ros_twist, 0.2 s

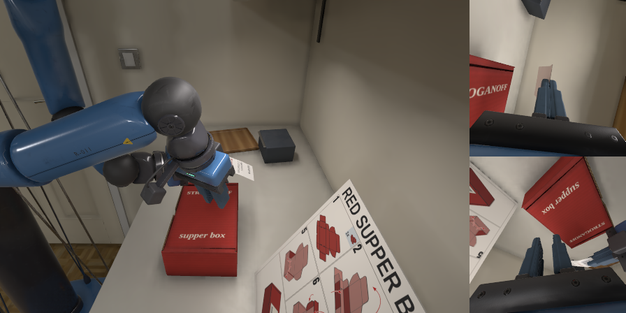R 603 121 196, 4 37 -93, -99 11 0, 20. L 512 275 165, 67 73 -14, 9 11 99, 0. Base. Camera 801 -215 518, -37 78 -51, 91 42 -1

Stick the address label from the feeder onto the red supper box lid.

right_twist: {linear: {x: 0.000, y: 0.000, z: 0.000}, angular: {x: 0.00, y: 0.00, z: 0.00}}
right_gripper: {position: 0.020}
left_twist: {linear: {x: -0.021, y: -0.228, z: -0.014}, angular: {x: -0.02, y: 0.02, z: -0.11}}
left_gripper: {position: 0.000}
cmd_vel: {linear: {x: 0.000, y: 0.000}, angular: {z: 0.00}}
